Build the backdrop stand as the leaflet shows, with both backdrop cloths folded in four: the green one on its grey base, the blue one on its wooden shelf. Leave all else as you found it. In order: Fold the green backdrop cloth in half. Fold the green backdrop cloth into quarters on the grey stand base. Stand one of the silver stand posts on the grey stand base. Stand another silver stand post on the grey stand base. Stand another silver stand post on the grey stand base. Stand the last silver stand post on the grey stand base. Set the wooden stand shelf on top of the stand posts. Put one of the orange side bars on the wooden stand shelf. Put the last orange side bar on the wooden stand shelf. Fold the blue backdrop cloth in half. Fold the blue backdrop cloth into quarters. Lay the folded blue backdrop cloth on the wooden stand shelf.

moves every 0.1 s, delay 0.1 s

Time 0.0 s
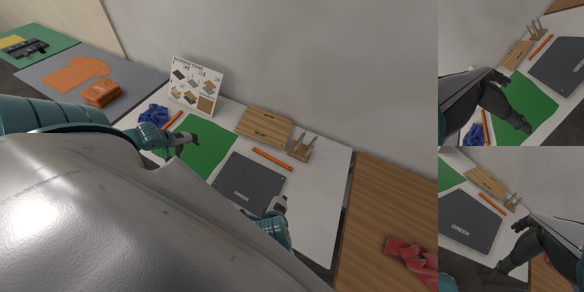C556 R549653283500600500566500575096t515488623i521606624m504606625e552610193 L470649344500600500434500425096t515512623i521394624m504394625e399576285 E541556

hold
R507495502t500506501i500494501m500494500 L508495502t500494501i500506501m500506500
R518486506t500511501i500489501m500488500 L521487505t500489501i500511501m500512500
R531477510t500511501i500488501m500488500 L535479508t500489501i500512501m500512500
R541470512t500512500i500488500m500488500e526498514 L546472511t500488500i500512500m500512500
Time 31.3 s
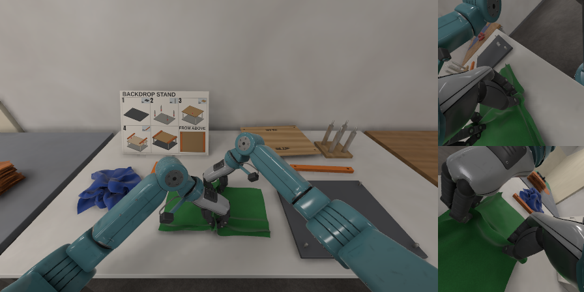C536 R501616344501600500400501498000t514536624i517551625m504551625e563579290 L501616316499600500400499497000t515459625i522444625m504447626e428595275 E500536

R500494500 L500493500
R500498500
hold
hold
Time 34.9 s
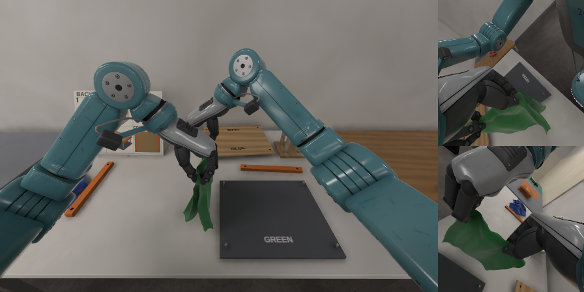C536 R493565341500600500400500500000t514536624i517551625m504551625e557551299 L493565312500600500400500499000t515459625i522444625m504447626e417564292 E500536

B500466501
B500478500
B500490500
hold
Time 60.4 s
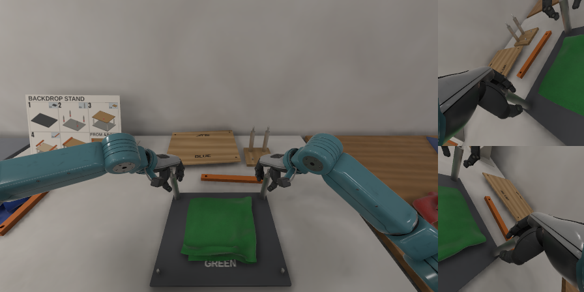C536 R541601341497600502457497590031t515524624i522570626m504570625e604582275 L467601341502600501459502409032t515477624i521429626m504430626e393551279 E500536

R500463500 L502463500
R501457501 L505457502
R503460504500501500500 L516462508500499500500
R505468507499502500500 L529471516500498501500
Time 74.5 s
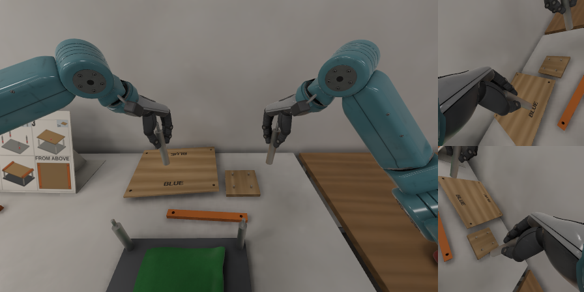C536 R540560342500600500457500590010t515532624i522555625m504560625e597559290 L465561341500600500459500409012t515468624i521441626m504442625e396533281 E500536

B486503500
B476506500
B467508500
B459509500
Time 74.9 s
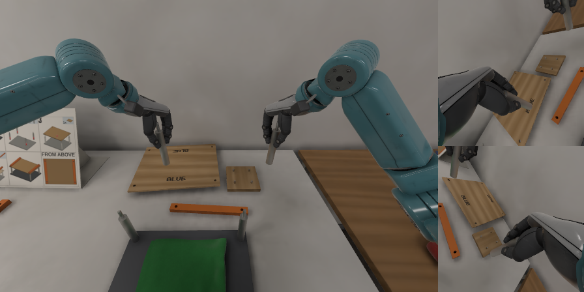C536 R540560342500600500457500590010t515532624i522555625m504560625e597559292 L465561341500600500459500409012t515468624i521441626m504442625e396533283 E500536

B452511500
L500499499 B447512500
B442513500
B438514500
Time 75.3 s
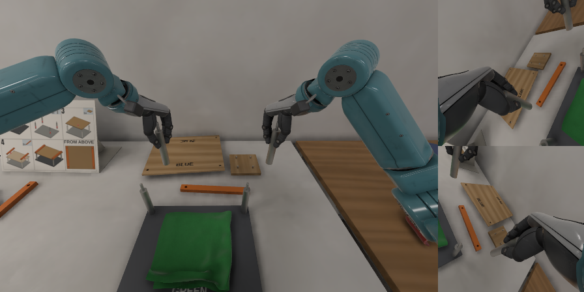C536 R540560342500600500457500590010t515532624i522555625m504560625e597559294 L465561341500600500459500409012t515468624i521441626m504442625e397533284 E500536

Rt503518494i498489496m500492497 B436515500
B436515500
B438515500
B441514500
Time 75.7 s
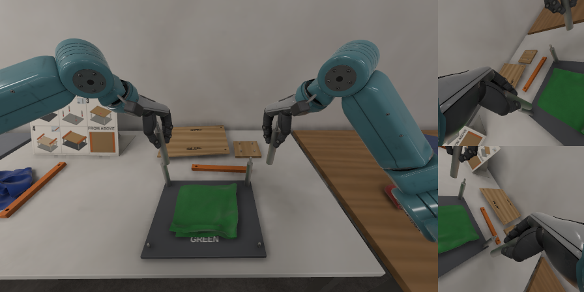C536 R540560342500600500457500590010t515532624i521556626m504560626e597559294 L465560341500600500459500409012t515468624i521441626m504442625e397533285 E500536

B444512500
B449511500
B456510499
B464509499
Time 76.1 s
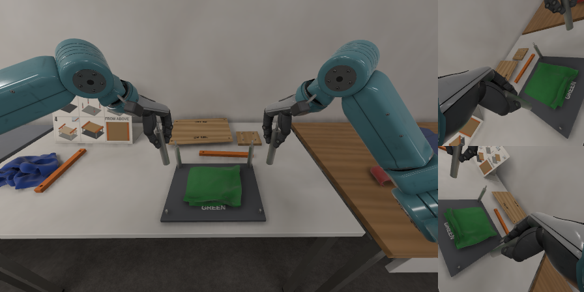C536 R540560342500600500457500590010t515532624i521556626m504560626e597559293 L465560341500600500459500409012t515468624i521441626m504442625e396533284 E500536

B473507500
B482504501
B491502500
hold
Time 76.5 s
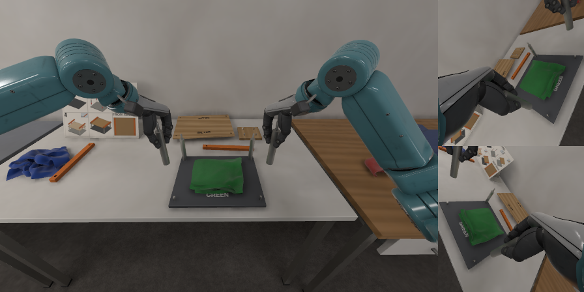C536 R540560342500600500457500590010t515532624i521556626m504560626e597559291 L465560341500600500459500409012t515468624i521441626m504442625e396533282 E500536

hold
hold
hold
hold
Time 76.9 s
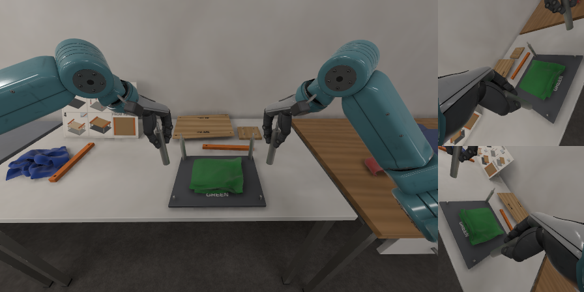C536 R540560342500600500457500590010t515532624i521556626m504560626e597559290 L465560341500600500459500409012t515468624i521441626m504442625e396533281 E500536

hold
R500502500 L500502500
R500511499 L500511499
R500523498500500501500 L500524498
R499536498501500502500 L500536498501500499500
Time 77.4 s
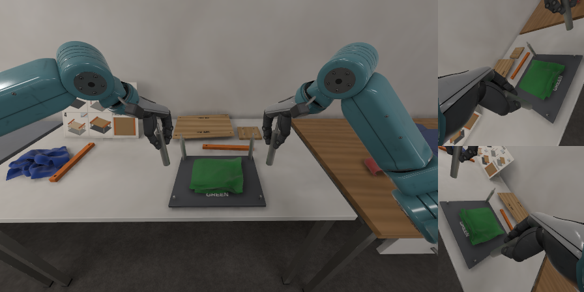C536 R540562342500600500457500590010t515532624i521556626m504560626e597561290 L465562341500600500459500409012t515468624i521441626m504442625e396534281 E500536

R499544497 L500544497
R499548497501500502500 L499548496500500499500
R499547497501500502500 L499547497500500499500e494520494
R499540497 L500540497501500499500e496516495
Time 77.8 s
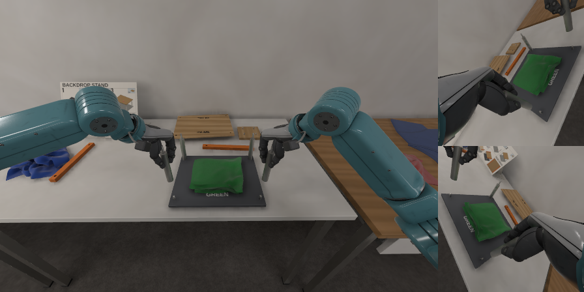C536 R540580341497600501457498590010t515532624i521556626m504560626e601572283 L465580340501600501459501409012t515468624i521441626m504442625e393542279 E500536

R499530497501500501500 L500530498e497512496
R499516498 L500517498
R500505500
hold
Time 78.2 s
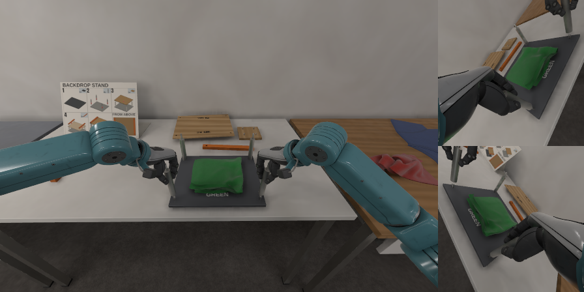C536 R539594340496600502457496590010t515532624i521556626m504560626e603579277 L465594339502600501459502409012t515468624i521441626m504442625e392548278 E500536

hold
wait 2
L500499501
R500499501
hold
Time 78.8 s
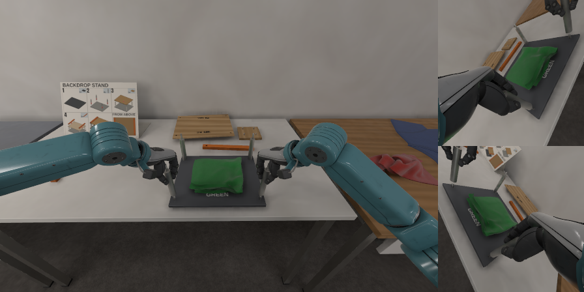C536 R539594340496600502457496590010t515532624i521556626m504560626e603579277 L465594339502600501459502409012t515468624i521441626m504442625e392548278 E500536

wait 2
R500501499 L500501500
R500503499500500501500 L500503500
R500505499 L501505499501500500500
R500506499 L501506499i500513495m500506498
